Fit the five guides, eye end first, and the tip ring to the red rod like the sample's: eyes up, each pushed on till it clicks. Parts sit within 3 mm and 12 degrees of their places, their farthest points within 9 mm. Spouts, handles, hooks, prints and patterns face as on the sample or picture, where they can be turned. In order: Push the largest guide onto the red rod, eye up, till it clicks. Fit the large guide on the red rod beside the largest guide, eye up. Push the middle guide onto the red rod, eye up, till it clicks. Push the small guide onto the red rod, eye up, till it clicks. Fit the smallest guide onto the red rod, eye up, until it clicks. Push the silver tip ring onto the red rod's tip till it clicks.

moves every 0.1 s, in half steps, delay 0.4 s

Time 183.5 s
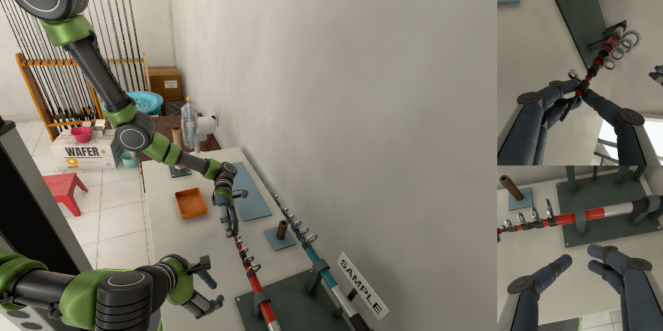C537 R491641316561578516528498404020t500481645i512518646m488517647e378606309 L499665375527550418466425444000t500510645i512489647m488496644e418603420

L498498499514508456500m500502499
L498498499516508457500i500512495
L498498499517510455500
L498498499517510455500
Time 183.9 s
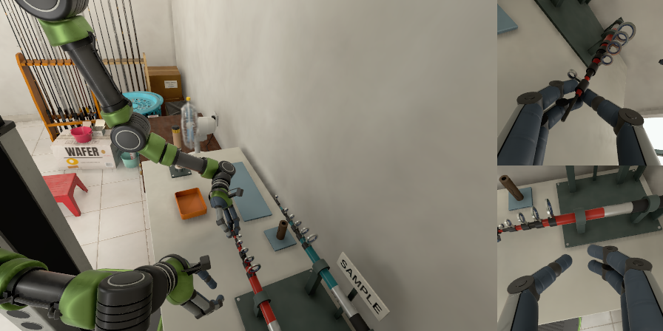C537 R491641316561578516528498404020t500481645i512518646m488517647e378606309 L499665375536548420447440440000t500509644i512489647m488498644e415604420

L498498499517510455500
L497498501518508457500
L497498501519508456500
L497498501519506456500
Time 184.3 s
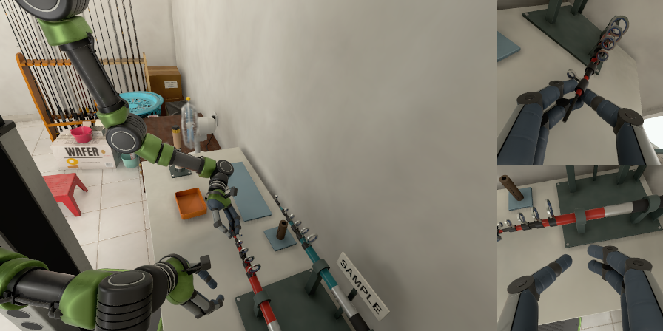C537 R491641316561578516528498404020t500481645i512518646m488517647e378606309 L499665375544546423433460438000t500509644i512489647m488498644e412605419

L497498501517506455500
L496498500517506455500
L496498500515506454500
L496498500515506454500
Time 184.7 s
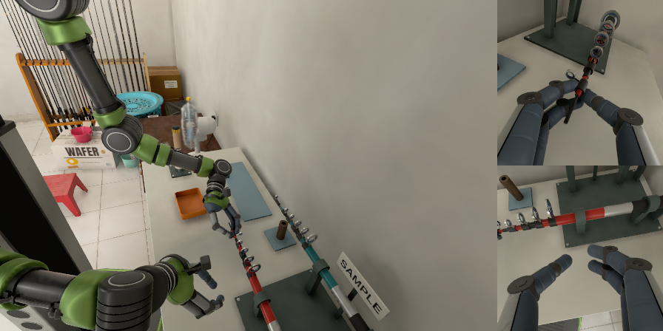C537 R491641316561578516528498404020t500481645i512518646m488517647e378606309 L500666375551541425423484439000t500508644i512489647m488498644e408605419

L496500500514508456500
L496500500514508456500
L496500498514510456500
L496500498514510456500
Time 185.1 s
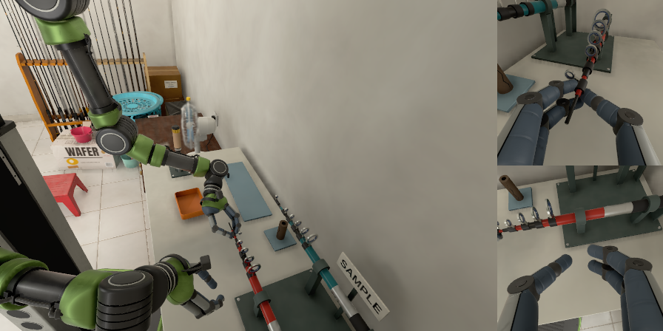C537 R491641316561578516528498404020t500481645i512518646m488517647e378606309 L500666376558535427420510441000t500508644i512489647m488498644e405606418

L496500500514510456500
L496500500514510456500
L496500500514510456500
L496500500516510457500
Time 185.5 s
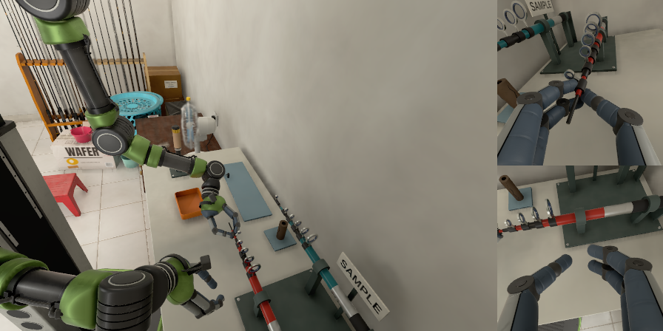C537 R491641316561578516528498404020t500481645i512518646m488517647e378606309 L501666376563525427423534446000t500508644i512489647m488498644e402606418

L496500500516510457500
L494500499516510457500
L494500499514508456500
L494500499513508455500
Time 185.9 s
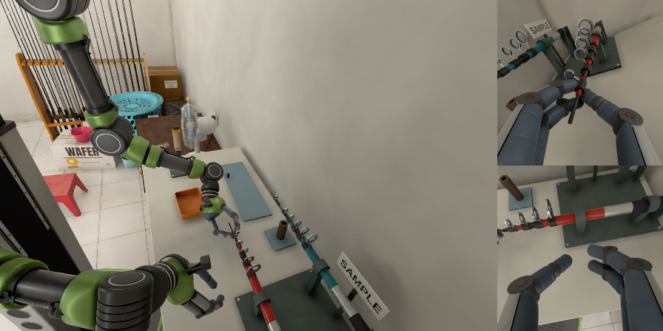C537 R491641316561578516528498404020t500481645i512518646m488517647e378606309 L501666376564515425432556453000t500508644i512489647m488498644e401607418

L494500499512508456500
L494500499511508458500
L492500498509506466500
L492502498507504474500
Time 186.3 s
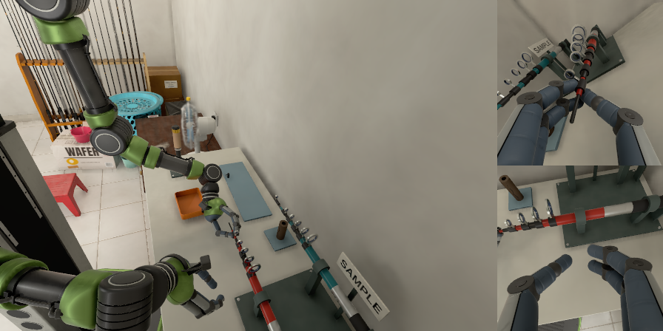C537 R491641316561578516528498404020t500481645i512518646m488517647e378606309 L502666376563506423445574462000t500508644i512489647m488498644e401607418

hold
Lt500494498i500513495
hold
L490500497500502500500
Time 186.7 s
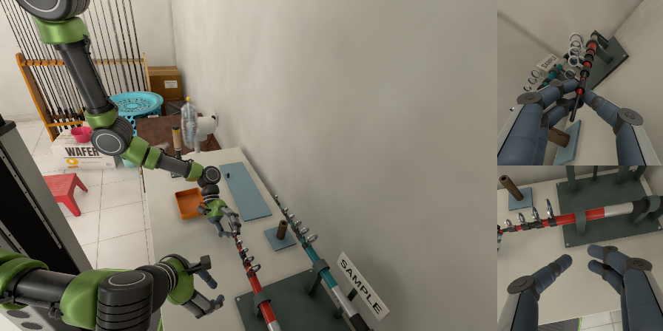C537 R491641316561578516528498404020t500481645i512518646m488517647e378606309 L502665376560496420463587468000t500508644i512489647m488498644e402607418

hold
hold
L490502497498500504500t500487494i500519491m500507497
L490502497495500509500t500479488i500526486m500514493
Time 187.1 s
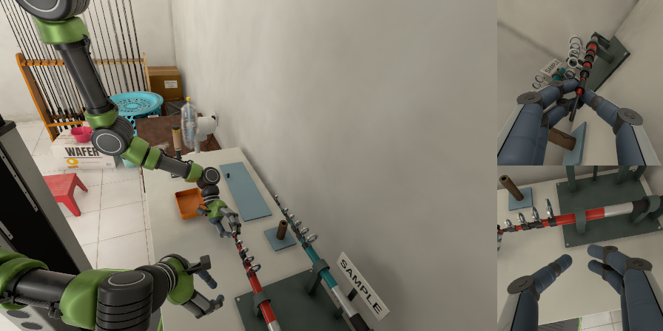C537 R491641316561578516528498404020t500481645i512518646m488517647e378606309 L502665376559494420469590470000t500508645i512489647m488498644e402606418

L491502495492500516500t500477486i500527485m500514492
L492500494489500521500i500529484m500514492
L492500494490500524500m500512493
L492500494489502526500t500479488
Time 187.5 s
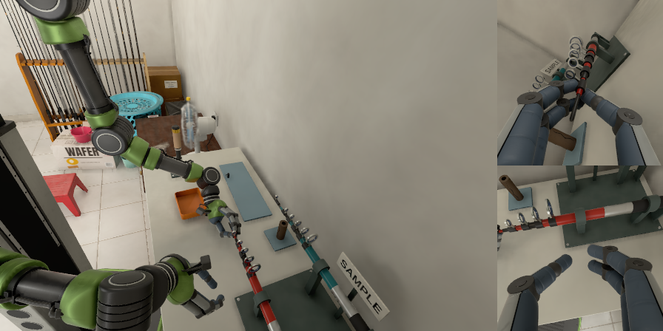C537 R491641316561578516528498404020t500481645i512518646m488517647e378606309 L502665376559493420469590470000t500508645i512489647m488499643e402607418

L494500494491502522500
L495500493491502518500
hold
hold
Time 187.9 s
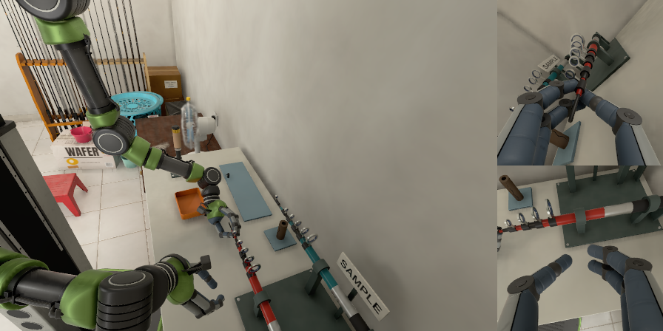C537 R491641316561578516528498404020t500481645i512518646m488517647e378606309 L502665376560495420460585465000t500506644i512489647m488502642e403606418

L494498494
L494498494501500503500
hold
hold
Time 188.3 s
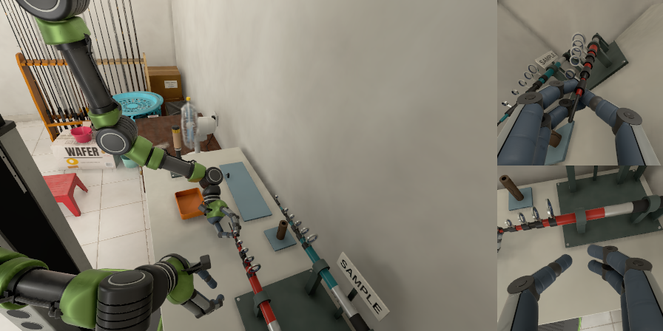C537 R491641316561578516528498404020t500481645i512518646m488517647e378606309 L502666375560497420453579462000t500506644i512489647m488502642e405606418

hold
L495498493
L498498487
L499498481
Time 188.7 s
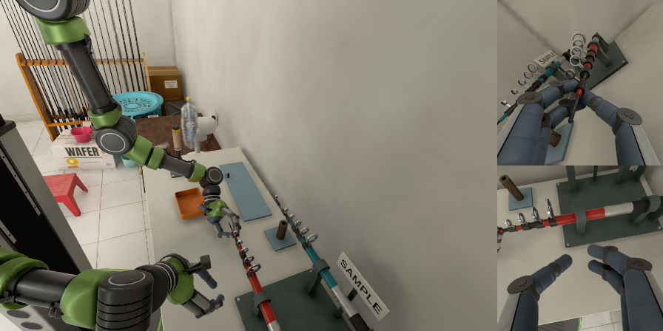C537 R491641316561578516528498404020t500481645i512518646m488517647e378606309 L502666375560498420452579462000t500506644i512489647m488502642e405606418

L501498476
L502498474
L503498472
L503498472t500480489i500529484
L502498471t500477486i500524489
L501498473
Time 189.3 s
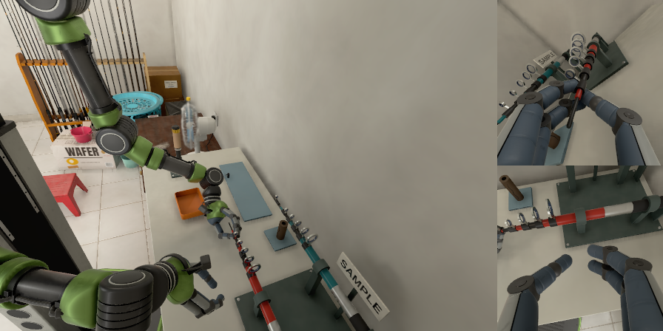C537 R491641316561578516528498404020t500481645i512518646m488517647e378606309 L503666374560498420452579462000t500506644i512489647m488502642e405606418

hold
hold
hold
hold
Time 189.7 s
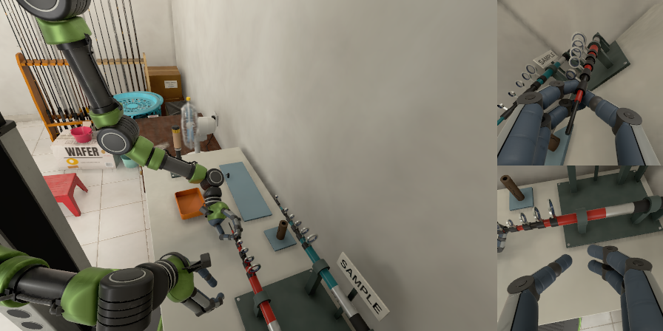C537 R491641317561578516528498404020t500481645i512518646m488517647e378606309 L504666373561497420453579461000t500506643i512491645m488502642e406606418

R497506510503498495500t500505500i500496500m500495500 L497498480
R498512529503498490500 L494498486
R497524557506496485500t500505500m500494500 L492498494504502497500
R496532580509494480500t500505500i500496500m500495500 L489498499506500494500
R496538597510492476500i500496500m500497500 L487498502507500486500
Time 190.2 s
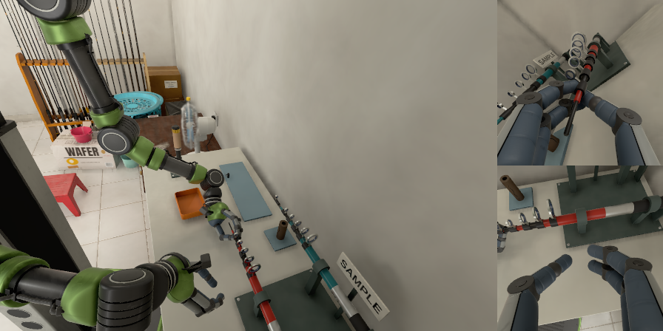C537 R491641316561578516528498404020t500481645i512518646m488517647e378606309 L504666373561497420453579461000t500505643i512490645m488502642e406606418

R494540605510492476500t500501500i500499501m500499500 L487498507509500482500
R495540608511492474500t500503499i500498500m500497499 L486498509509500480500
R495540608511492474500t500501500i500498500m500499500 L486498509508502484500
R496540611511492474500
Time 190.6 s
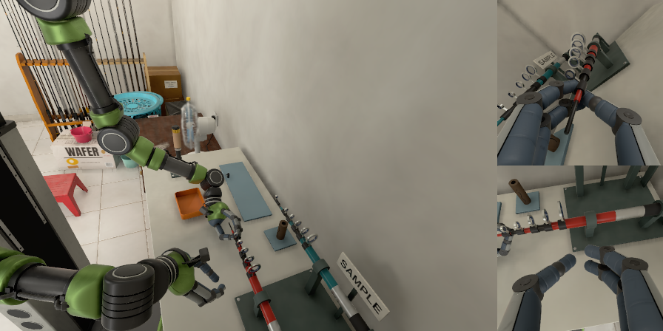C537 R492644324565573519529498404009t500486645i512514646m488512647e375606308 L504666373560497420454580462000t500505643i512490646m488502642e406606418

R496540611511492474500m500501500
R498538606510492476500 L486500504501500498500
R501536596509494478500
R512526576507494483500 L487500502
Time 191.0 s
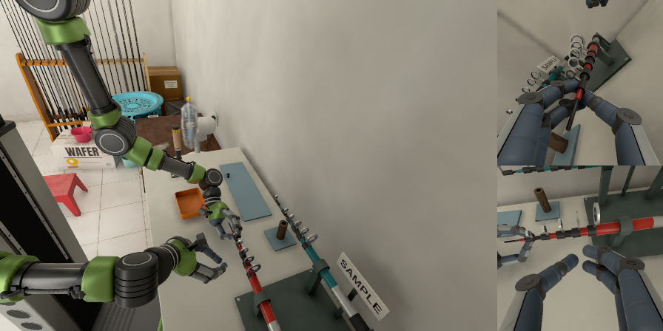C537 R492650340574563525533499406004t500490645i512511647m488509646e371605305 L503665374560494420462586466000t500505643i512490647m488502642e404606418

R519514553506496489500 L488500501499500502500
R522506532
R519500519
hold
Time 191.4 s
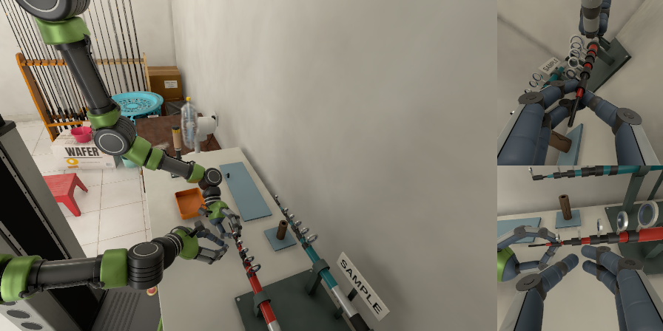C537 R492656358580551531537500407003t500489645i512510646m488510647e374605301 L503665375559494420464587467000t500505643i512490647m488502642e404606418

L488500501
R500498500
Li500525487
hold
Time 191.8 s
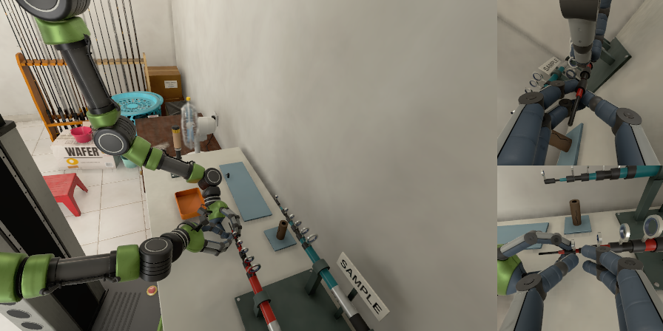C537 R496659365582547534538500408003t500489645i512510646m488510647e379606302 L503665375560494420464587467000t500505643i512490647m488502642e403606418

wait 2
R500498500 L489500499
L490500497
R504498500
R506498501
R506498501
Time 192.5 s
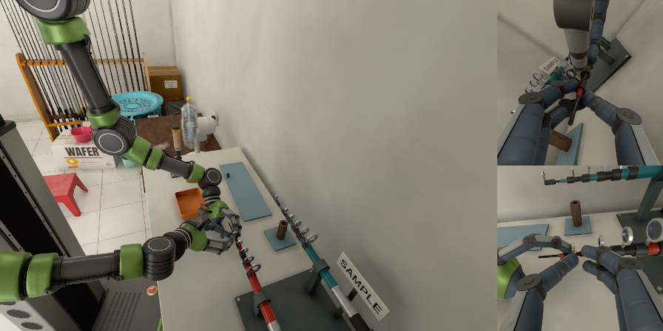C537 R497659366582547534539500408003t500489645i512510646m488510647e380606302 L503665375560494420464587467000t500505643i512490647m488502642e403606418

R506498501 Lt500483490i500519491m500509495
L492500498t500494497i500507497m500503498
L494500499t500501500i500499500m500499500
R501498498 L495500502t500502500i500498500m500498500
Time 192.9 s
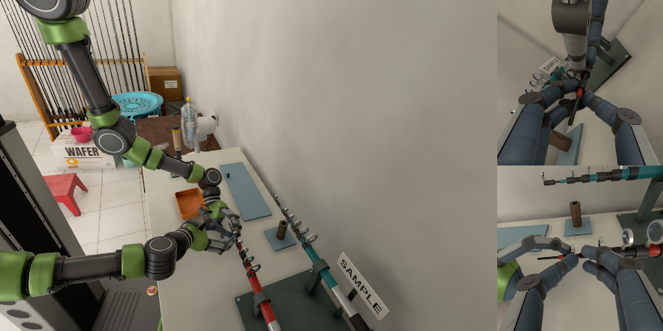C537 R498659366582547534539500408004t500489646i512510646m488510647e381607303 L503665375560494420464587467000t500505643i512490647m488502642e404606418

L494500503t500503500i500497500m500497500
Rt500499500 L493500505t500503500i500496500m500496500
L493500505500500500500t500506500i500495499m500489502
L493498505504500493500t500506501i500495499m500488503
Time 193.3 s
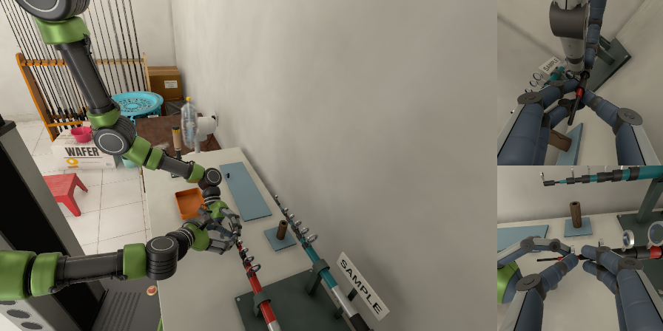C537 R499659366581547534539500408004t500489645i512510646m488510647e382607303 L503665375560494420464587467000t500507644i512489647m488501643e404606418

Rt500501500 L494498503507500483500t500505501i500497499m500489503
L495496502509500478500i500501500
L496496500510500476500t500502501m500496502
L496496498509500482500
